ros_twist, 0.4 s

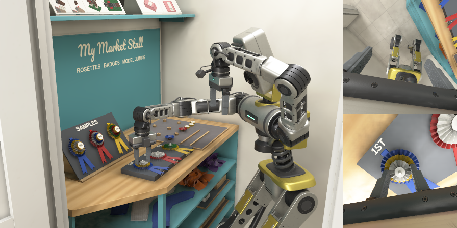R 570 -82 912, 0 0 -100, -95 -31 0, 43. L 314 135 1192, 0 0 -100, 0 -100 0, 110. Base. Camera 789 1346 1533, -23 -93 -27, -97 24 0

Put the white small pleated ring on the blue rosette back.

right_twist: {linear: {x: -0.001, y: -0.002, z: -0.001}, angular: {x: 0.00, y: 0.00, z: 0.00}}
right_gripper: {position: 0.041}
left_twist: {linear: {x: 0.000, y: 0.000, z: 0.000}, angular: {x: 0.00, y: 0.00, z: 0.00}}
left_gripper: {position: 0.110}
cmd_vel: {linear: {x: 0.000, y: 0.000}, angular: {z: 0.000}}
